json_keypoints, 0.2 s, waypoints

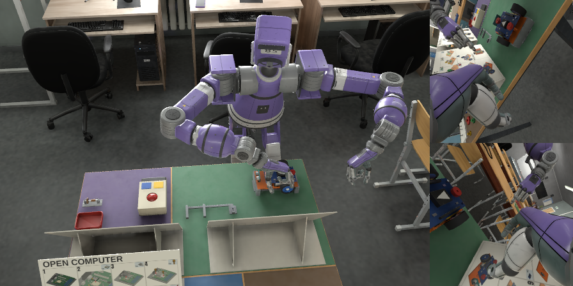R 491 0 150, 43 19 -88, -12 98 15, 41, tips 15 8 124, 15 85 125, 6 44 74, -10 40 66. L 490 299 152, 48 12 -87, 5 99 16, 17, tips 15 -24 124, 15 -69 125, 7 -43 74, -10 -40 66. Base. Camera 1454 -322 1363, -71 5 -70, 8 100 -1
{"right": {"points": [439.4, -22.9, 255.9, 494.3, -29.9, 145.2, 487.1, 29.7, 154.5], "thumb": [14.9, 8.5, 124.4], "index": [15.2, 84.8, 125.1], "middle": [6.4, 43.6, 73.8], "ring": [-10.2, 40.1, 65.6]}, "left": {"points": [432.6, 285.3, 256.3, 490.8, 317.6, 154.7, 489.0, 280.7, 148.8], "thumb": [15.1, -23.9, 124.0], "index": [15.0, -69.3, 125.5], "middle": [6.6, -43.1, 73.9], "ring": [-9.8, -40.2, 66.0]}, "base": [0.0, 0.0, 0.000]}

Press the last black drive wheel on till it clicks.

{"right": {"points": [437.0, -23.8, 255.6, 495.4, -30.3, 146.6, 487.8, 29.1, 155.9], "thumb": [14.7, 7.7, 124.4], "index": [15.2, 85.0, 125.1], "middle": [6.4, 43.7, 73.7], "ring": [-10.2, 40.2, 65.3]}, "left": {"points": [432.7, 285.3, 256.3, 490.9, 317.6, 154.7, 489.1, 280.9, 148.8], "thumb": [15.2, -23.8, 124.0], "index": [14.9, -68.5, 124.7], "middle": [6.5, -43.9, 73.5], "ring": [-9.8, -40.2, 66.1]}}
